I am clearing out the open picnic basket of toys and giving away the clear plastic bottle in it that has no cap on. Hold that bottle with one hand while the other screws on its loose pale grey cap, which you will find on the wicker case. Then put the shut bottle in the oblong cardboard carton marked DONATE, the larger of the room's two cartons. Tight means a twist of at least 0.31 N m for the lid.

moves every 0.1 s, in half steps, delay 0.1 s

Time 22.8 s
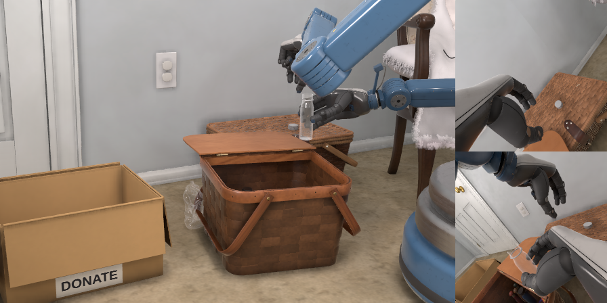C517 R569609707422539452448500585033t521541676i530596678m505594678r483589673l461592655e741573701 L565592765486597519515521403056t521472677i534395678m509395678r486443594l470445585e559553611

L500554610486514486500
L500558596488514488500
L499568576488514492500
L499576560490512494500
L501574544492510496500
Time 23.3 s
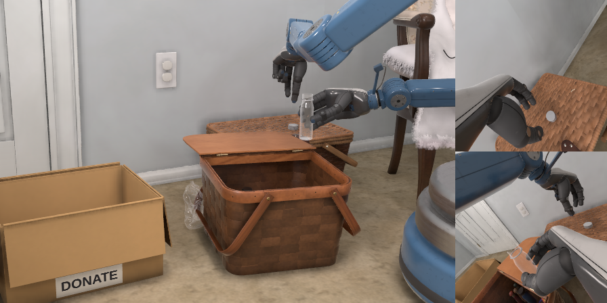C517 R569609707422539452448500585033t521541676i530596678m505594678r483589673l461592655e741574701 L566610790498600503502503400056t521472677i534395678m509395678r486443594l470445585e567543644

L501560530496508498500
L500536518500504500500
hold
hold
L500498498502500502500
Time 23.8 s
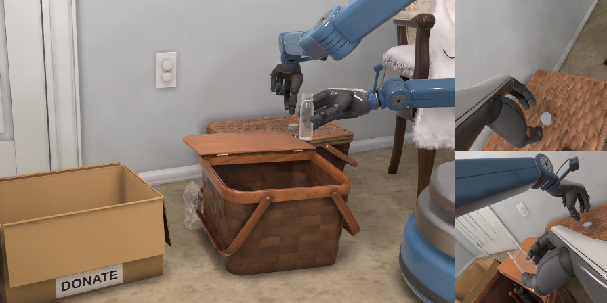C517 R569609707422539452448500585033t521541676i530596678m505594678r483589673l461592655e742573701 L566621795501600499498499400056t521472677i534395678m509395678r486443594l470445585e576538659

hold
Rt504531490m501487495
L504510500
L508530502
L512552506
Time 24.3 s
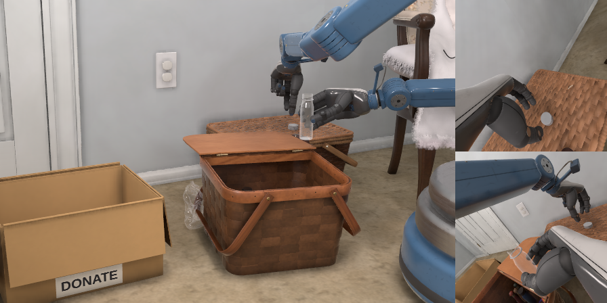C517 R569609707422539452448500585033t522541676i530596678m506594678r483589673l461592655e742573702 L566623796500600500497500400056t521472677i534395678m509395678r486443594l470445585e576539658

L514560508502500502500
L510558504
L506546500
L502532500
L502522498
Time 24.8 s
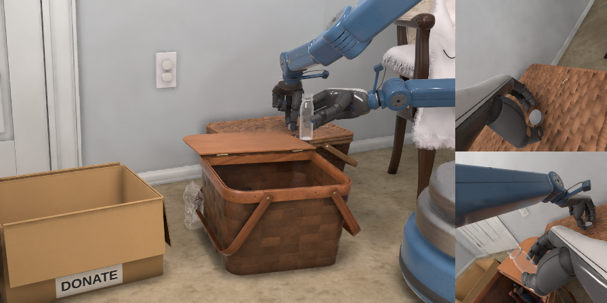C517 R569609707422539452448500585033t522541676i530596678m506594678r483589673l461592655e742573702 L569637797500600500497500400056t521472677i534395678m509395678r486443594l470445585e585538665

L502518494
hold
L500518492i500496501
Lm500499501
Li500495501
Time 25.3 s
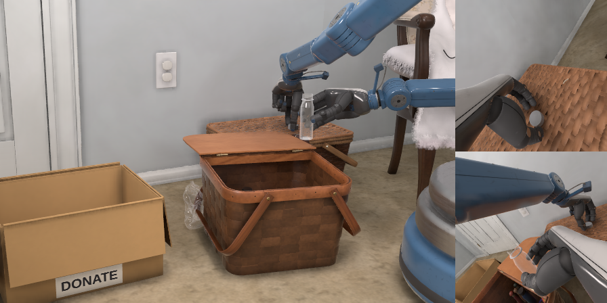C517 R569609707422539452448500585033t522541676i530596678m506594678r483589673l461592655e741573702 L569637798500600500497500400056t521474677i534398677m509396677r486443594l470445585e587537668

Lt500497500i500494501m500498501
L502518490i500493501
Li500492501
Lt500497499m500497501
Lt500497499i500492501
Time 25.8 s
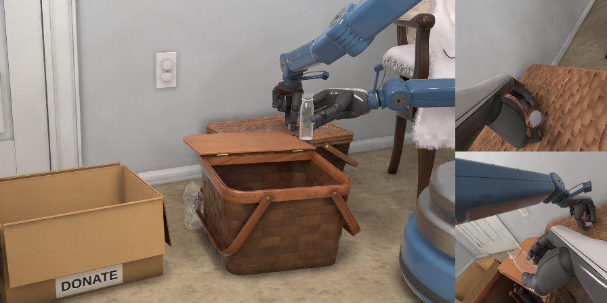C517 R569609707422539452448500585033t522541676i530596678m506594678r483589673l461592655e741573702 L569637798500600500497500400056t521473677i533397678m509396678r486443594l470445585e587537668

Lt500496499i500492501
Li500491501
hold
Lm501497501
Lt500495500i501491501
L502516492t500496500i501497501m500500501
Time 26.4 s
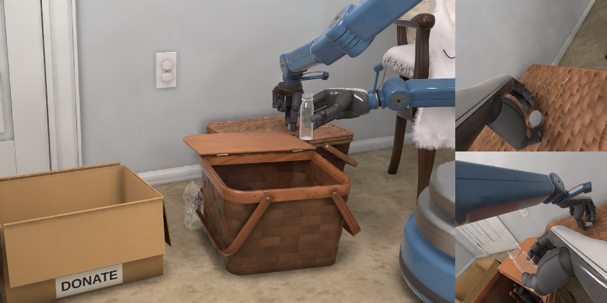C517 R569609707422539452448500585033t522541676i530596678m506594678r483589673l461592655e741573702 L569637798500600501497501400057t521473676i533396678m509396678r486443594l470445585e587537667

L506508488t500495501i501503501m500504501
L510500484t500495500m500505500
L508498484t500496500i500505500m500506500
Lt500496500i500507500m500506500
L502500496t500496500i500507500m500505500
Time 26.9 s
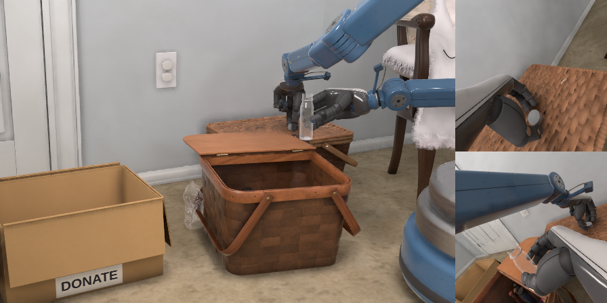C517 R569609707422539452448500585033t522541676i530596678m506594678r483589673l461592655e742574702 L570637797500600501498501400047t521468677i534398678m509401678r486443594l470445585e584540663

R500498500 Lt500496500i500506500m500506500
Lt500496500i500507500m500506500
Lt500496500i500507499m500506500
Lt500496500i500508499m500506500
Lt500501500i500507500m500501500
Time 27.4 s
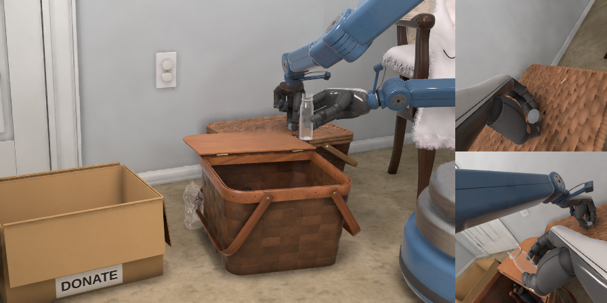C517 R569609707422539452448500585033t522541676i530596678m506594678r483589673l461592655e741573702 L570637797500600501498501400033t522462677i534408678m509409679r486443594l470445585e585540663

Lm500500499
L502500494t500490498i499502499m500505498r500500499l500500499
L502500494t502474493i498508496m499512495r500500496l501499497
Lt503463488i497514494m499517493l501499496
R502498498 Lt503464487i497516494m499518492r500500496l501499496
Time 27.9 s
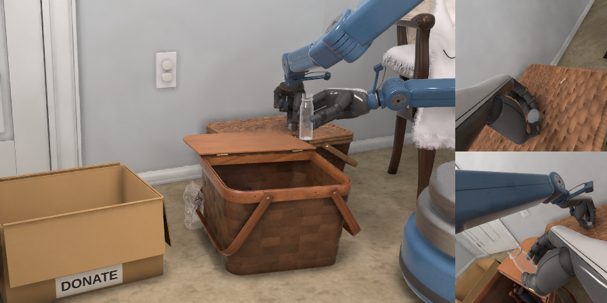C517 R569609707422539452448500585033t522541676i530596678m506594678r483589673l461592655e741573702 L570637796500600501497501400029t522461676i534411678m509411678r486443591l470444583e584540663

L500492498t503465488r500500496l501499496
L500474498r500500496
L500448496r500499496l500499497e472498485
L502422490502494500500r500499496l500499497e453506461
Re496496508 L500406482506488500500e447514445
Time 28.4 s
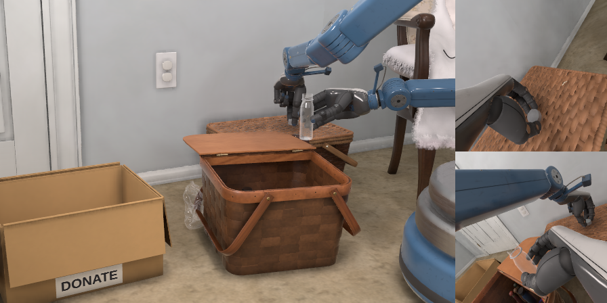C517 R569609707422539452448500585033t522541676i530596678m506594678r483589673l461592655e742573702 L570630796499600501498501400028t522460676i533411677m509411678r486443585l470442577e581541660

R496498498502500498500 L497398466508482496500r499499496l500499497
R494498498504500496500 L493394456508478494500
R492498496504500496500 L493394444506476490500
R492498496504500496500 L491390438504472488500r500498498l500499498
R490498496504500494500 L489392430500466486500
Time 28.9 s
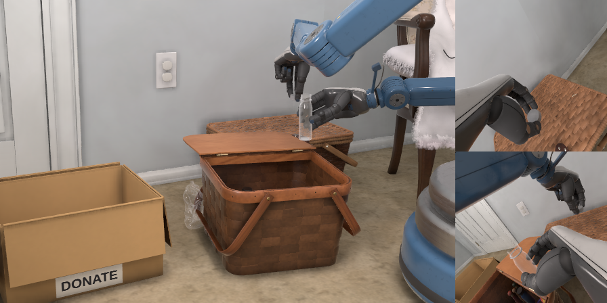C517 R568609706423542453448500585033t522541676i530596678m506594678r483589673l461592655e740573703 L568604785502600509517509402028t522460676i533411677m509411678r486442581l469441573e567546641

R490498496506500494500 L487400424492462482500
R492500494506500494500t502531490i499479494m501486495 L484416418484458476500
R492500494504500494500 L480428412475454472500
R492498496504500494500 L478442404469450469500
R490498496504500494500 L476454396463446467500e482486492
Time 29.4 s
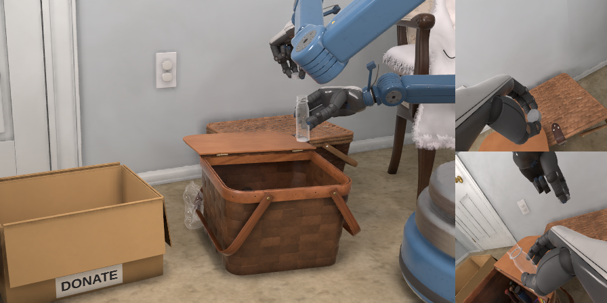C517 R565610705425548454447499585033t522541676i530595678m506594678r483589673l461592655e737573703 L564582764519598505553494415028t522460676i533411677m509411678r486440579l469440572e560549627

R490498496504500494500 L476470388461444469500
R490498496506500494500 L474478384464442475500
R494498496 L476492378466438481500
R498498498502500498500 L476502372466436485500e483502456
R502498500 L476512366466434489500e453476437
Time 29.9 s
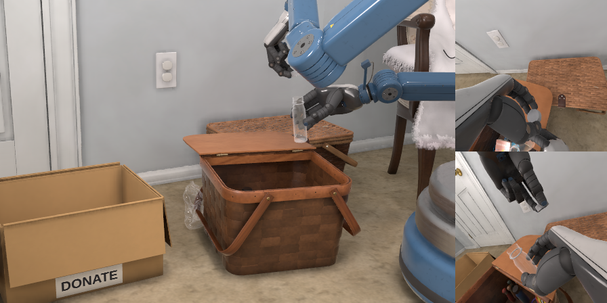C517 R563610704427553456447498585033t521541676i530595678m506594678r483589673l461592655e734572704 L559577733543590498582460460028t522460676i533411677m509411678r486440579l469440572e558550618

L473516364466430493500e431450425
L476516378470434497500e433444429
L482512402476442498500e449452447
L491506440484460500500e469466473
L496502474490482500500
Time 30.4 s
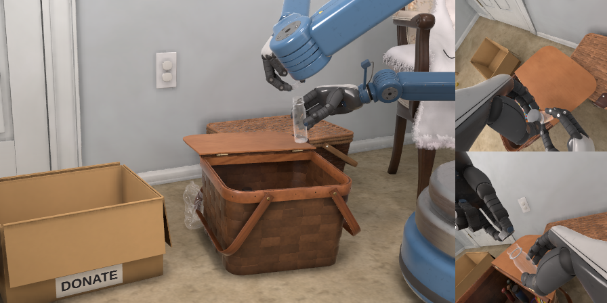C517 R563610705428553456447498585033t521541676i530595678m506594678r483589673l461592655e734572704 L554581704547588506586453519028t522460676i533411677m509411678r486440579l469440572e545541598

L500498494
hold
hold
L502498500498502500500
L502502500
